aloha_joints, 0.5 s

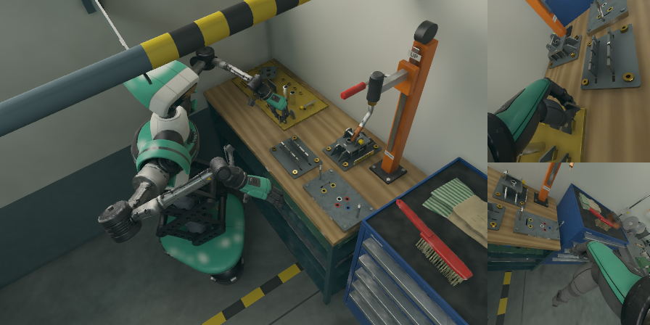R joints 53 113 -21 128 100 -64 30, 420 -355 278, 0 0 -100, 100 0 0, 96, tips 15 -12 123, 21 106 124, 4 106 125, -13 107 122, -28 104 102. L joints 85 77 -82 124 62 -52 28, 504 237 87, 7 6 -100, -90 43 -3, 1, tips 15 -38 124, 23 -54 126, 6 -54 125, -10 -42 56, -22 -42 51. Torso joints 192. Base. Camera 503 -985 1217, -12 64 -76, 99 1 -15
[1.489, 1.345, -1.424, 2.155, 1.078, -0.914, 0.482, 0.01, 0.015, -0.038, 0.124, 0.023, -0.054, 0.126, 0.006, -0.054, 0.125, -0.010, -0.042, 0.056, -0.022, -0.042, 0.051, 0.920, 1.975, -0.370, 2.231, 1.743, -1.116, 0.528, 1.00, 0.015, -0.012, 0.123, 0.021, 0.106, 0.124, 0.004, 0.106, 0.125, -0.013, 0.107, 0.122, -0.028, 0.104, 0.102, 0.192, 0.000, 0.000, 0.000]

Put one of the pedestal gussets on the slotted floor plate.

[1.477, 0.908, -1.443, 2.090, 0.667, -1.556, 1.413, 0.00, 0.017, -0.058, 0.116, 0.021, -0.042, 0.121, 0.005, -0.044, 0.120, -0.011, -0.042, 0.056, -0.021, -0.041, 0.052, 0.921, 1.975, -0.373, 2.231, 1.743, -1.114, 0.527, 1.00, 0.015, -0.012, 0.123, 0.021, 0.106, 0.124, 0.004, 0.106, 0.125, -0.013, 0.107, 0.122, -0.028, 0.104, 0.102, 0.192, 0.000, 0.000, 0.000]
